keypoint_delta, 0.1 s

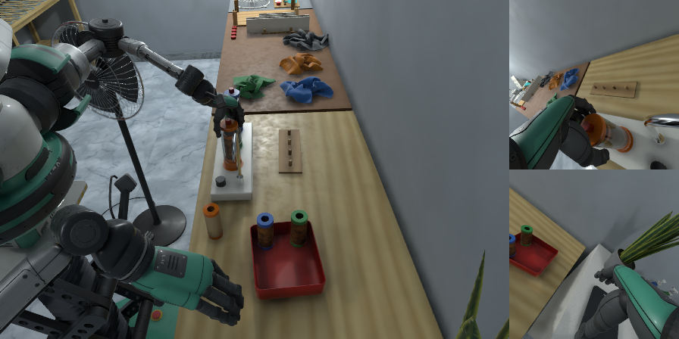R -111 502 270, 0 100 0, 100 0 0, 96, tips 15 -12 123, 21 106 124, 4 106 125, -13 107 122, -28 104 102. L -106 621 899, -2 100 0, -73 -1 -68, 68, tips 15 -5 124, 21 -89 125, 3 -88 125, -13 -89 122, -28 -90 109. Base. Camera 806, -3 66 75, 100 4 0

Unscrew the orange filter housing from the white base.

R500500500t500500500 L498499499478501536527500467t500500500i500499500m500500500r500500500l500500500 B500500500
